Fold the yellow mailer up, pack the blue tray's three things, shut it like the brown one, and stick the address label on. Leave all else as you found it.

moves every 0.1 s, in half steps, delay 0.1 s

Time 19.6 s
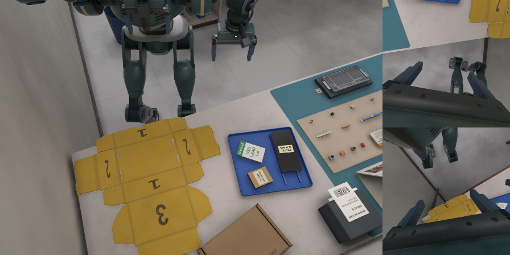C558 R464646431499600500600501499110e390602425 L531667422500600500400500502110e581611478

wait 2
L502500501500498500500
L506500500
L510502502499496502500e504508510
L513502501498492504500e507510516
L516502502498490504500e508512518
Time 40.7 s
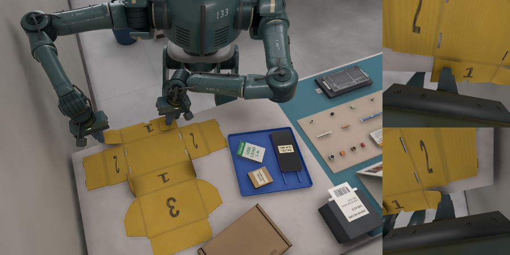C558 R419706365511599504406512468000e377639428 L475713386474596491409473469000e561647375

R563496521511498474500
R567508521
R575524524
R575536524
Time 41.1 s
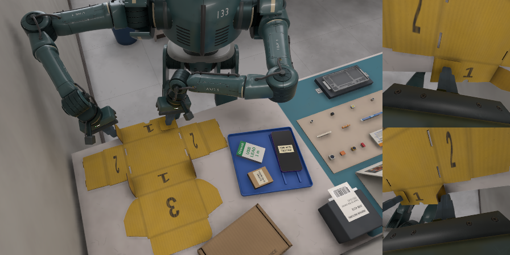C558 R434706370525596509409527468000e378639426 L475713386474596491409472469000e561647375

R552546517
R523544507
R506532500
R501518498
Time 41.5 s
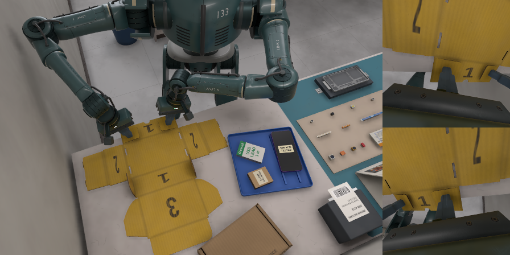C558 R441713373525596509409527468000e379640422 L475713386474596491409472469000e561647375

hold
hold
R474484489499502502500 L522486505503502499500
R448458479498502506500 L549462511504502495500
R425456461495502513500e492484519 L576458520505500489500
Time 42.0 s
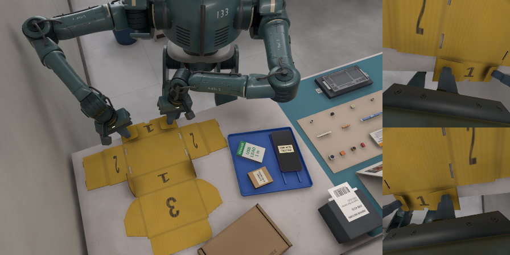C558 R438711371524597509409526469000e379640423 L478711386475596492409473469000e562646375

R426476448492500519500e506482491 L590474524504500484500
R465496427494498519500 L598492508507500483500
R513502415495492517500 L602502488507500483500
R550502434495480513500 L603504475507500483500
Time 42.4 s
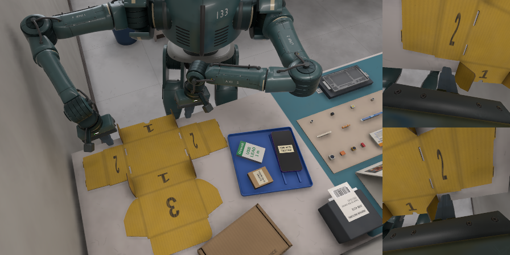C558 R428707359513599505407514467000e380637421 L496706389484599495406484468000e575641376

R564502464494470510500 L600506472504500484500
R569504485493464508500 L597506473504500484500e576488525
R568504491493462506500 L596508472505500487500e569490528
R568504493496464505500 L587524471505500489500
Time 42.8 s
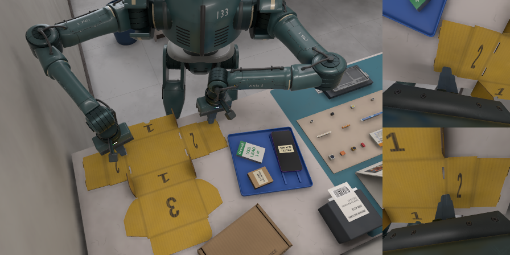C558 R443707351504600502417505444000e391634405 L519707382496600499405496468000e595639382

R567506495496464505500 L574540472501500492500
R558522495496468505500 L544542481
R547540495496474505500 L514530493501500498500
R528550496498486504500e528512475
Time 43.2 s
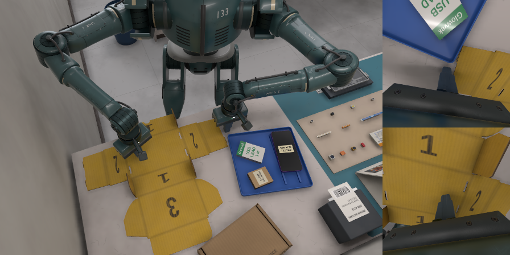C558 R454710350501600500431501428000e397634398 L529714378499600500405499468000e602642385

R509548499
R500532500
R498534499501500498500
hold
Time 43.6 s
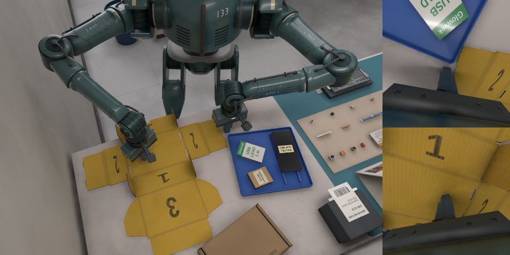C558 R456715350499600499434499425000e401636395 L529714378500600500405500468000e602643385

L496506498
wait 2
L487504495
L477502493
L478498491
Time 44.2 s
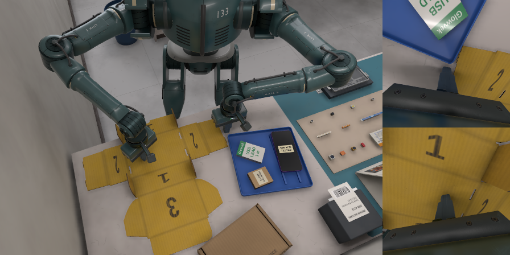C558 R456715350499600499434499425000e401636395 L528714378500600500405500468000e601643384

L488494493
L496488494500500500500
L496484494
L493480495
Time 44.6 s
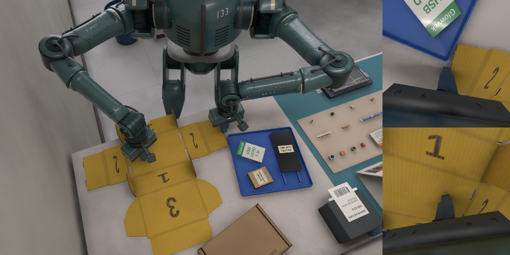C558 R456715350500600499434499425000e401636395 L526713377500600500405500468000e599642383

L490476494
L484470491e491480496
L477466488e485476494
L466466484e476476490
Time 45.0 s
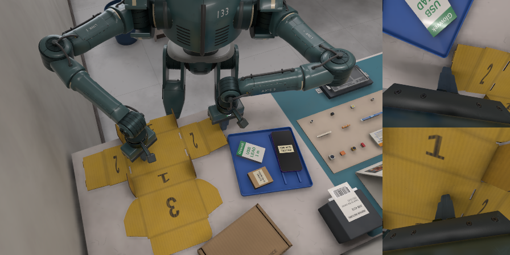C558 R456715350499600499434499425000e401636395 L525706377501600500405501468000e598638383

L452472480497500501500
L424482469487500499500
L407498464476500497514
L444526477469500492500
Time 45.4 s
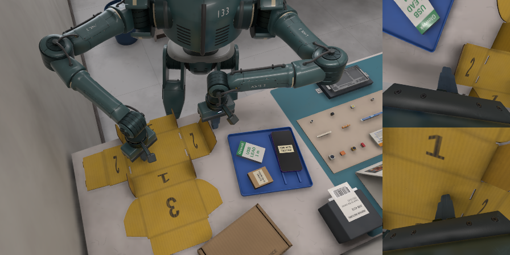C558 R456715350499600499434499425000e401636395 L515701373502600495405500468000e590635380

L502540496467500491528
L537546494469502492500
L545544486470502490526
L536538486470500490500e492500499
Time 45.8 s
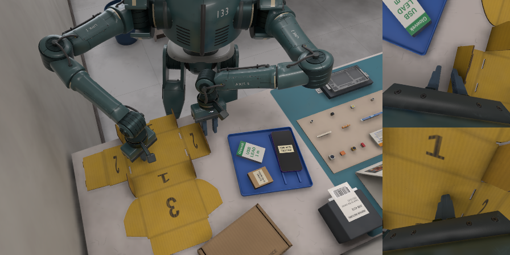C558 R456715350500600499434499425000e401636395 L515709372509596472405500469030e581635377

L521528496471498491516
L502514496481500492500
L490506494
hold
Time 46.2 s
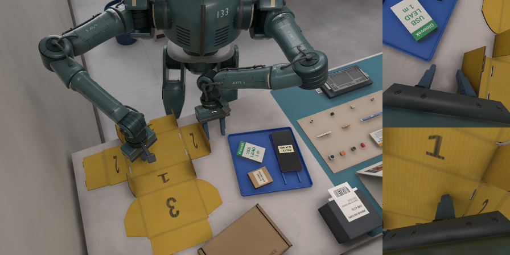C558 R456715350500600499434499425000e401636395 L519713371514589456405499468049e578635377

L493506495
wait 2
L493500495
L491496494
L490488494
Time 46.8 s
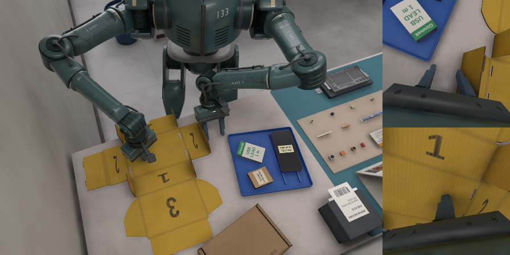C558 R456715350499600499434499425000e401636395 L518713371515589457405500468049e577635377

L488482493
L488478493494500500500
L484474491487500499500
L480472490480502507500
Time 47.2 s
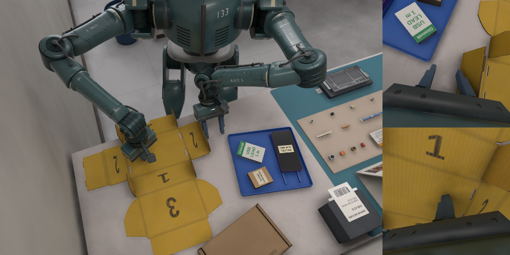C558 R456715350499600499434499425000e401636395 L518708370517587454405501467048e575633377

L476472490477502514500
L470478488479502524500
L463482485485502531500e516498502
L456486482486502533500e513504501
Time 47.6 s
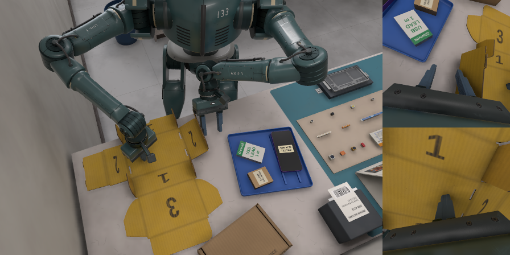C558 R456715350499600499434499425000e401636395 L515703370507582444406486468047e576631377

L450492480488502534500e506512500
L446498478489504532500
L454502481493504527482
L489494491507506509500
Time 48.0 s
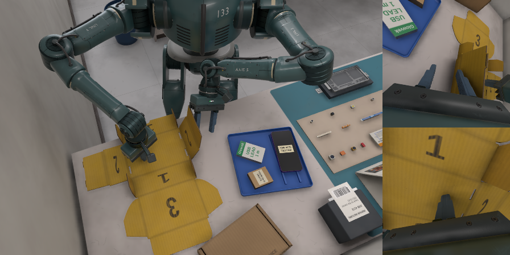C558 R456715350499600499434499425000e401636395 L507699367487577437413460470048e580632378

L525480502521510491460
L535458505528510483466
R497530501 L524444503533508483500
R497506501 L514438502535508484500
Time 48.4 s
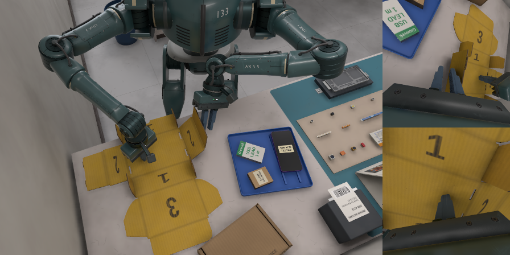C558 R456715350500600499434499425000e401636395 L510693368487586450410469469011e588629380

R497480501503496499540 L506440500534508486500e505458515
R488456504500474500540 L477450497528506490500e474468500
R477440508498450499540 L444464495520504493500e434480486
R468442509500438500540 L414484489
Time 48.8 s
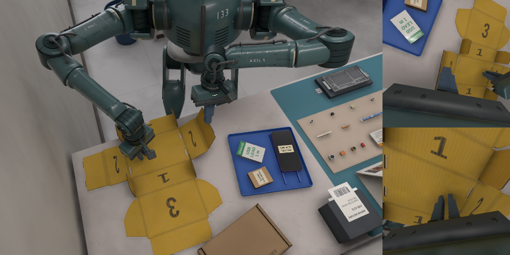C558 R455709351500600500444500417015e400634396 L508681368493595470406483469000e588621383

R468444511502436501540 L401502484502504501500
R469446513500436500540 L402520486501512509500
R465452522500436500539 L410536487501520518500
R454472544500442500500 L421546487502526522500
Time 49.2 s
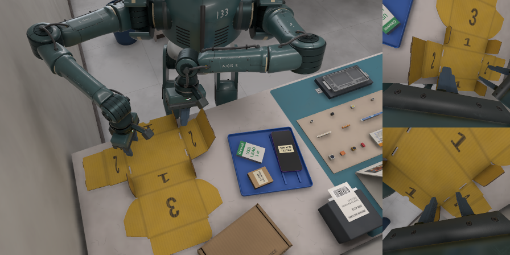C558 R448697353500600500487500401051e394630403 L489682365489596474405482474000e571622379

R441490567502448501500 L427548488503528525500e486550488
R435504581501452503500 L430546491502528527500
R438506578499456502500 L432548492501528524500
R463506550500474500500 L431558489500524522500
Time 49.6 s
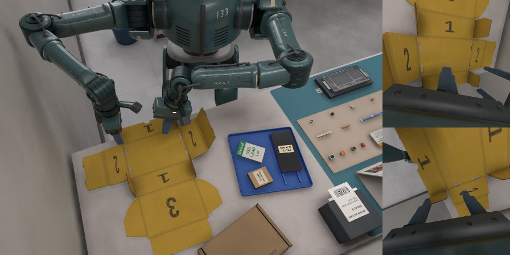C558 R434695369500600499528499404076e380634422 L471693363466592482407464494000e565635376

R484502517502490501500 L426566485501518518500
L431572483502510512500
L440570482500504504500e439546506
L461548489
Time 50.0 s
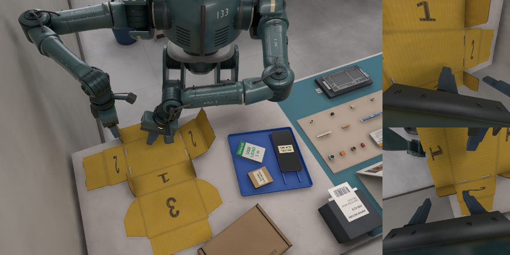C558 R432695371500600500532500405076e379634425 L458705360457589486410456502000e558645375

L483522493
L497508497
hold
hold
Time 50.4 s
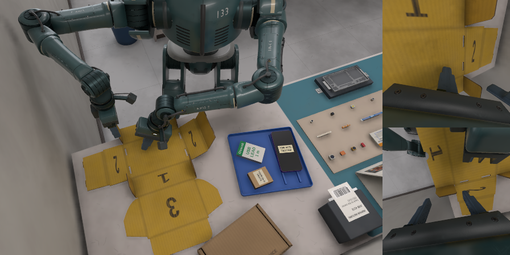C558 R432695371500600500532500405076e379634424 L454710358457589486410456502000e552649376

hold
R500526500 L500502500
R500552500 L498506499
R497564501 L496508498
R498558499 L494512500
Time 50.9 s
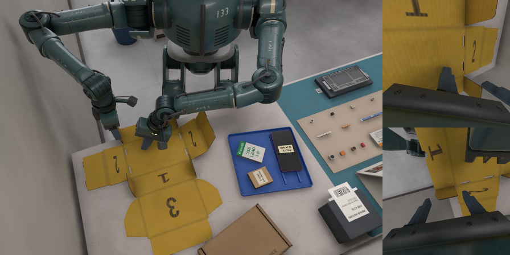C558 R432700372500600500532500405076e379636424 L454710358457589486410456502000e552649376

R500538496 L496526500
R505518489 L500540500
R505504483e509494484 L502532501
R505504483e508490486
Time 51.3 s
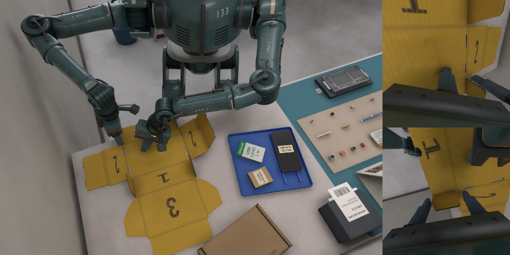C558 R433708371500600500532500405076e380638422 L454713358456588486410456502000e551651377

R504496480 L502530501
R505488476
R507482473
R508480471
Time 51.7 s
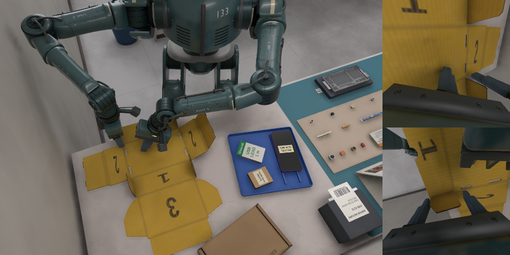C558 R433707369499600502532502405078e381636419 L454713358455588485411455502000e551652376

R509476467
R511474461
R514476456
R514482450
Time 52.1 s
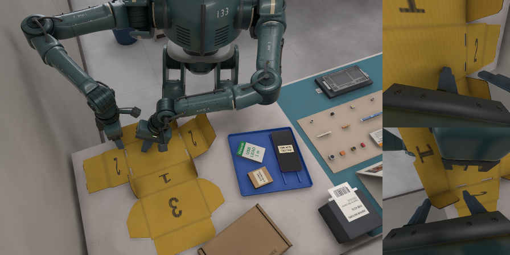C558 R435702365499600502532502405078e383634416 L454713358455588485411455502000e551652376

R516488446
R516496444
R516508446
R514516450
